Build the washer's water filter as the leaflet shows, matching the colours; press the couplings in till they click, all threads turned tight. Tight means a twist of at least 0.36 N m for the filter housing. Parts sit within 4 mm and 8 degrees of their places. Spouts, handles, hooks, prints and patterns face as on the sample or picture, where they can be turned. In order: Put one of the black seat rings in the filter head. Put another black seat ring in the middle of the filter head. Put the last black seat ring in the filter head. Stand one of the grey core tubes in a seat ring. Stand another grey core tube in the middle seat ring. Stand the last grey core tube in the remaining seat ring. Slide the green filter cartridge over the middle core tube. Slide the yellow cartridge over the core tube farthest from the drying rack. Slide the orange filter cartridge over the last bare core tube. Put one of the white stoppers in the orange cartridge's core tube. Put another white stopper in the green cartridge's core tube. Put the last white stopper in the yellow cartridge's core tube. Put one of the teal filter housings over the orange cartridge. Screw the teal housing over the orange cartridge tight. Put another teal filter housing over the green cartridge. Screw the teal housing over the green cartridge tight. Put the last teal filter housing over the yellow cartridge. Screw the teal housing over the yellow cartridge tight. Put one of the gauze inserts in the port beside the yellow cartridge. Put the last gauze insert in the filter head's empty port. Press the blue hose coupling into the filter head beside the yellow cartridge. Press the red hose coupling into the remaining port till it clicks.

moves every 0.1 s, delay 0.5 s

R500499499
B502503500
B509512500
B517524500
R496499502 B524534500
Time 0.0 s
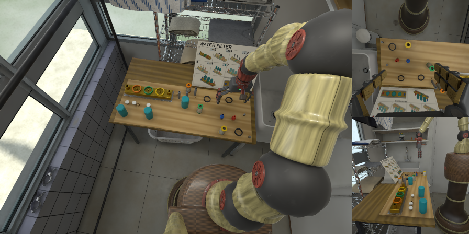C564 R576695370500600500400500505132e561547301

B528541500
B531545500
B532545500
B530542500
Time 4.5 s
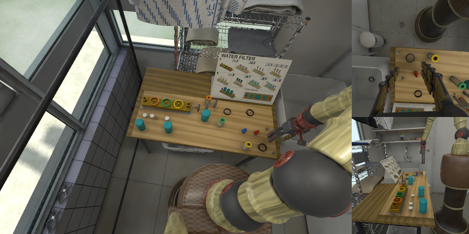C564 R640718326500600500400500505066e600559290

hold
hold
hold
hold
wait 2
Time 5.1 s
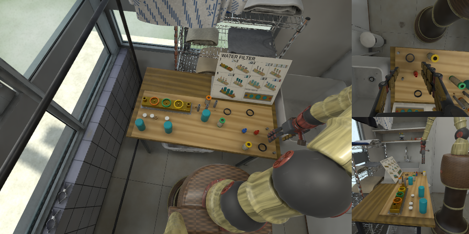C564 R640718326500600500400500505066e599558290

R499503499
R499510499
R499521499
R499530499
R499538499
R499542499
R499542498
R499539498
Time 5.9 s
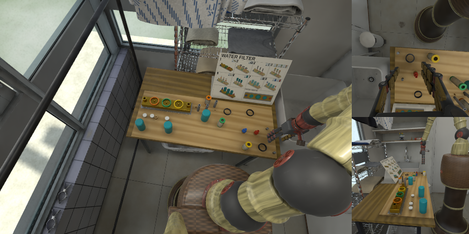C564 R640720326500600500400500505066e601560292

R498532498
R499524499
R499515499
R499508499
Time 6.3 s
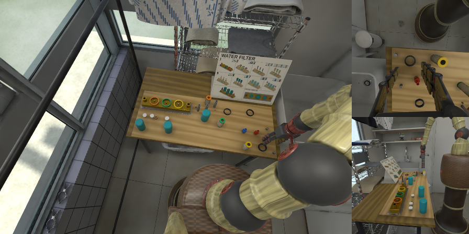C564 R640736326499600500400499505066e608572298

R499502499
hold
hold
hold
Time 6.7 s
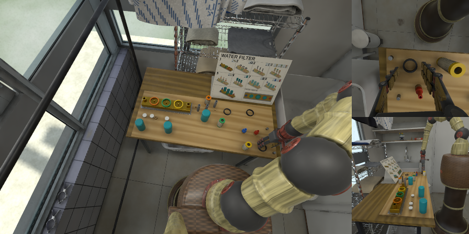C564 R640752325499600500400499505066e613584302

hold
hold
hold
hold
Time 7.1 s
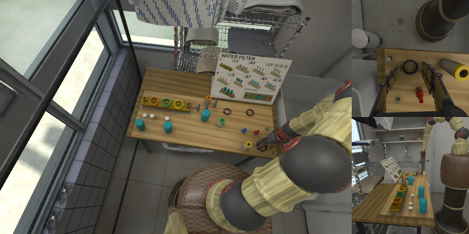C564 R640754325500600500400500505066e614586303

hold
R499502500
R499506500
R499508500
R500507500
R499504499
R499501498
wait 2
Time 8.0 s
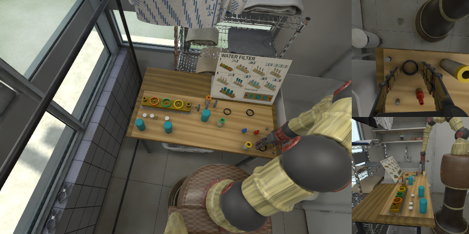C564 R640757326500600500400500505066e614588303

R499498500500500500460
R499498500500500500460
R499499499500500500460
hold
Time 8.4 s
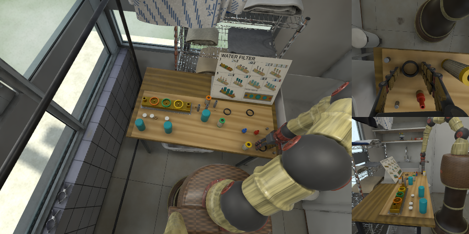C564 R640759325500600500400500505066e615590304

R499498499500500500460
R500498499500500500460
R499498499500500500460
R499498499500500500490
R499498500500500500490
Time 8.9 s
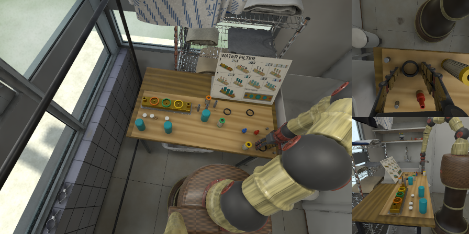C564 R640759326500600500400500505065e615590304

R499498500500500499490
R499498499
R499498499501500500500
hold
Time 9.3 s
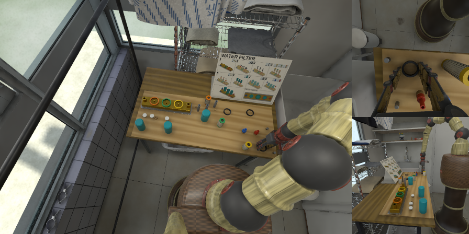C564 R640759325499600500400499505051e615590304

hold
hold
hold
hold
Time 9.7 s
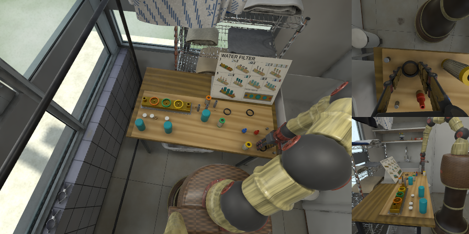C564 R640759326500600500400500505050e615590304

R499493499
R499486499
R497474500
R493465502
R486460505
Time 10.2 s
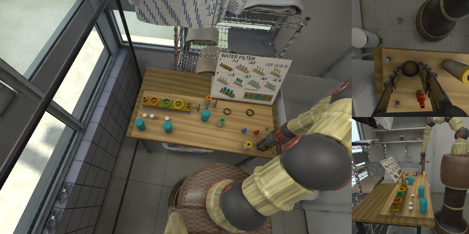C564 R640759326500600500400500505050e615590304

R479461508
R471466513
R464472516
R457479519
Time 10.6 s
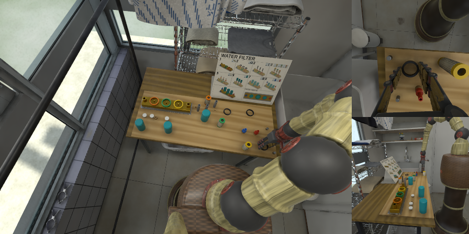C564 R639751326500600501400500505050e613585302

R453485521
R451491521
R450495522500500501500
R449497522
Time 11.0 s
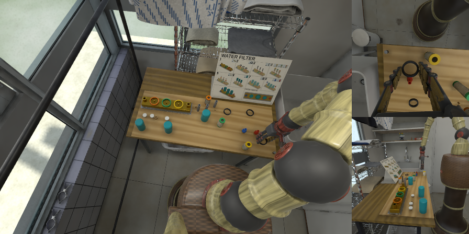C564 R629736331500600500400500505050e603571301

R450498522
R450498522
R449498522
R449498523
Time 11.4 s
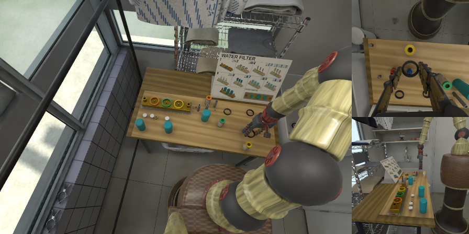C564 R609730340501600500400501505050e589565305

R450499523
R450498523
R450498522
R450498522
